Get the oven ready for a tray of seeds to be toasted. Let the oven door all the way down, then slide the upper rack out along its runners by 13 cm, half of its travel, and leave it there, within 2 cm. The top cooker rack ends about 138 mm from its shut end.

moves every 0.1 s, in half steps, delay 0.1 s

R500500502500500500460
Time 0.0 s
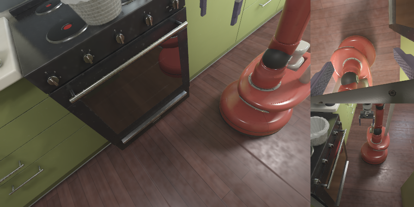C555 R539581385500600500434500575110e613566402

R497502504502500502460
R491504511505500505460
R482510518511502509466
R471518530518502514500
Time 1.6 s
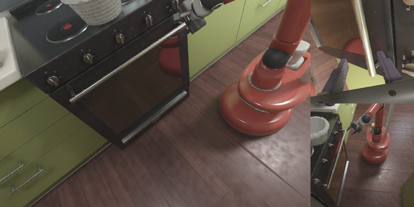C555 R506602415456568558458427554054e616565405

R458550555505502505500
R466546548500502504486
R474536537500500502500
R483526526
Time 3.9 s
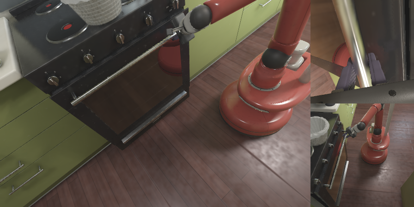C555 R499615424452560564464420548023e611566402

R575524406502500502500
R575530406500500502500
R574534409500500502500
R570538411500500502500
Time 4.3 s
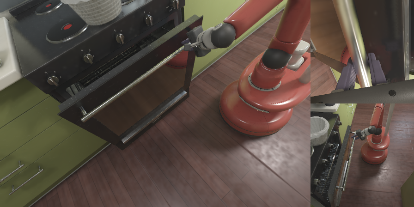C555 R513620406450554567467416543023e617565405

R570542413500500502500
R568548413500500502500
R566552416500498502500
R565556418500498502500
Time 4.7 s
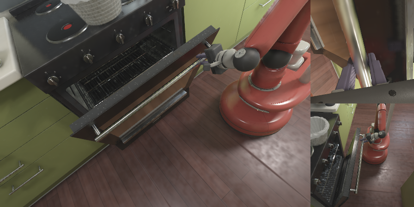C555 R525628390448549570470413539023e617565401

R561560422500498502500
R557564425502498504500
R556568429502500504500
R554572431500500502500
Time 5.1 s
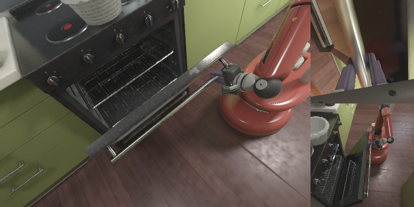C555 R539642371445541573475409533023e613567390

R550574434500498502500
R549578436500496502500e494530418
R547582440498496500500
R543586442498496500500
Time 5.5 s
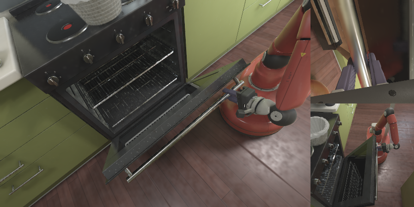C555 R550657357444534576480406527023e609573370

R540586447498498500500
R538590449500498502500
R536592451500498502500
R533596456500498502500
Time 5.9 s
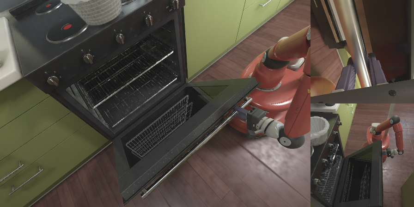C555 R560676345443527577483404522023e608585349

R531596458500498500500
R528598460500498502500
R526600465500500502500
R524602467500500502500
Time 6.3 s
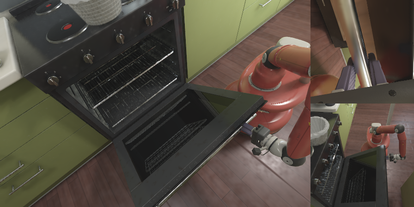C555 R567697336442521578487402517023e609604331

R521604469500498502500
R517604474500498502500
R515604476502498502500e503608459
R512606480502498504500e502612468
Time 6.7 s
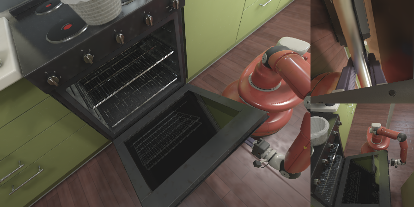C555 R571716330441516579490401513023e611627318

R510608483500498502500e505616475
R507610487500498500500e508614485
R503608492498498500500
R501604494500498500500
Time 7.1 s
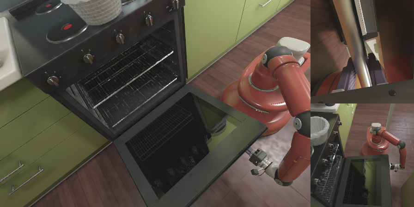C555 R574742326441507580496400505023e613654312

R498596496498496500500
R496578498496496498500
R496558500496498498500
R496540500e491536511
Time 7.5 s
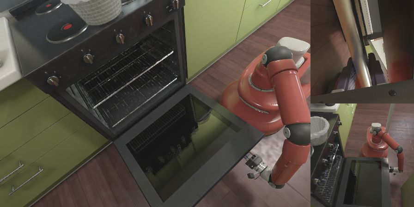C555 R575760325440502580499400501023e615678314

R496528500494498497500
R496516500
R496512500494498497522
hold
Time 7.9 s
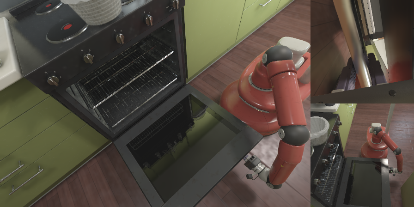C555 R574766325440501580499400500024e615686316

hold
hold
hold
hold
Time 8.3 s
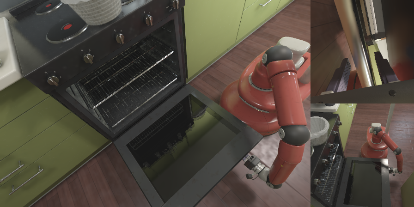C555 R574766325440503580498400503045e614685316

hold
hold
R498498500
hold
hold
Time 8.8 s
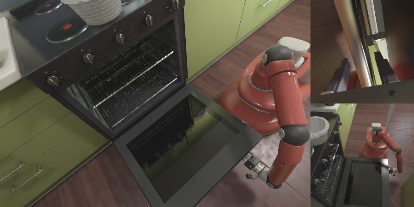C555 R574766325440504580498400503045e614685316

hold
R507498491
R517498478
R533498458
R545496442
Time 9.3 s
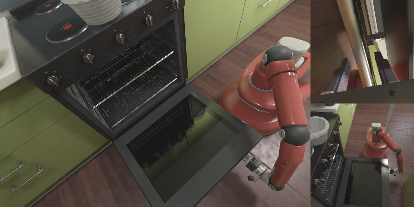C555 R576766322440504580498400503045e615686316

R554486431498500498500
R552468431496500497500
R535438454491500493500
R514414484487500490500
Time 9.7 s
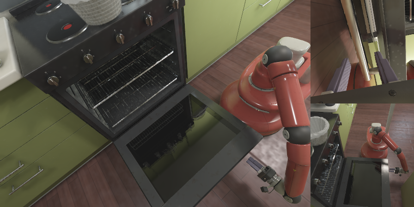C555 R587762307440507580496400506045e622692318

R502398500482500486500e484334468
R497396506482500486500
R490394513482500488500
R483396524484500488500
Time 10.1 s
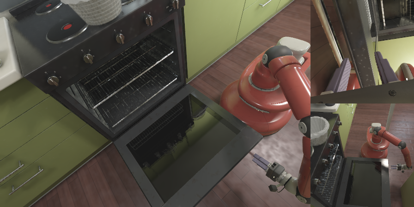C555 R587740307441522577486403518045e620659312

R474402537487502490500e467364526
R464410549489502491500e462378535
R455422560491500493500e465392540
R448430569493500495500e467404544
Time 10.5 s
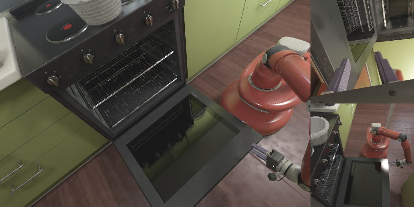C555 R582723314443533575480406526045e614629317

R445442575e469422544
R439450580498502498500
R437458582
R437462582
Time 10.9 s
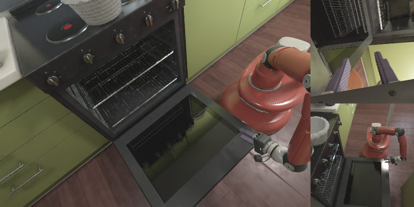C555 R568708332444538574477407530045e607610327

R435464582500500502500
R431464583
R429464579502500502500
R424464574504500502500
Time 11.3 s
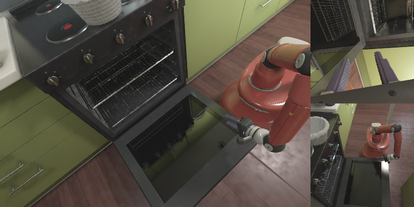C555 R554701350444537574478407530045e601599336

R420464568504500503500e464478535
R415464563505500505500
R412464559507500507500
R408466553509498507500
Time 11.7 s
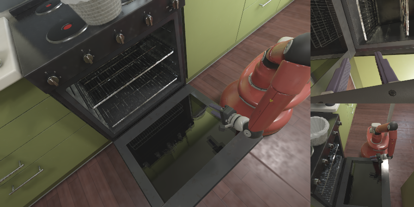C555 R536693365443533576481405526045e594594344

R405466550509498507500
R405464550509500507500
R405464550509500509500
R405466550509500509500
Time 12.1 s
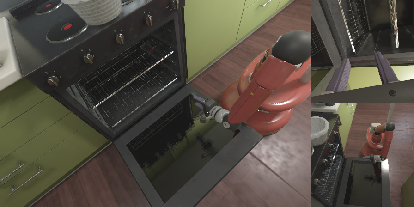C555 R516686376442525578485403520045e587594349

R405466550509498507500
R405464548509498507500
R405464548509500507500
R405464548511500509500
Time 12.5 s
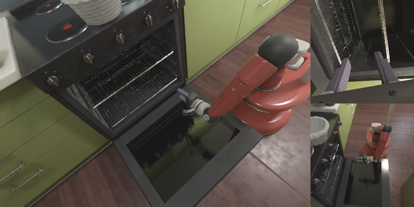C555 R495679387441516579491401513045e578596352

R405464550509498509500
R405466550509498507500e452524520
R407466551509500507500e450528522
R410470553509500507500e450532522
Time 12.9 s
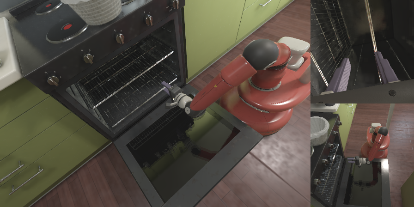C555 R474671398440507580496400505045e569601355

R414476557507498505500
R419480564505498505500
R426488569
R432494571
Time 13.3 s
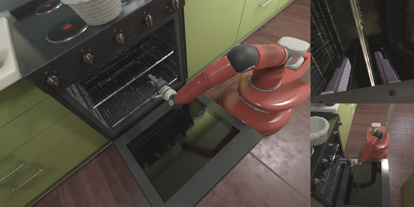C555 R456666411440500580500400500045e558608361

R444496567
R455498558500498500483
R467500542
R477500529
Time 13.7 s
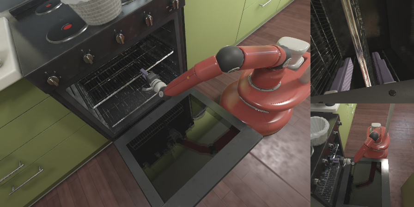C555 R444666425440500580500400500030e550613368

R490498515
R497498506
hold
R502498500500500500472
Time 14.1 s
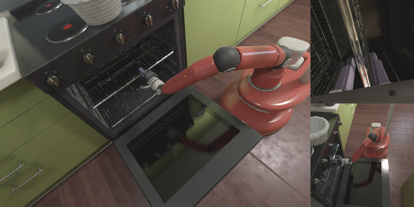C555 R442666428439500580500400500028e548615370

hold
hold
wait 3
R507500493
R514500482
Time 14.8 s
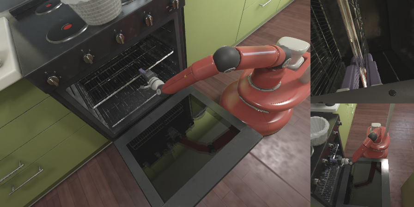C555 R442666428439500580500400500013e548615370

R528498466
R540498451
R549498440
R554498433
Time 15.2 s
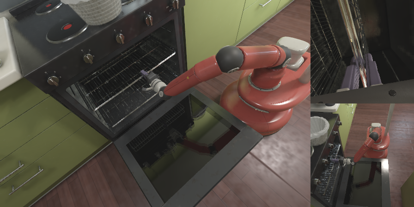C555 R446666423439500579500400500013e551613367

R556498429
R554498431
R551498438
R544498444
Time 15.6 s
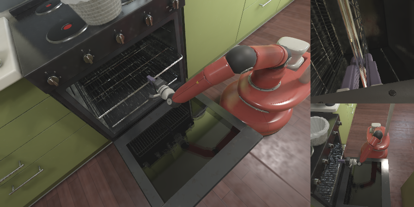C555 R456666409439500579500400500013e558608360

R533498460
R523498473500500500525e509494495
R514498484
hold
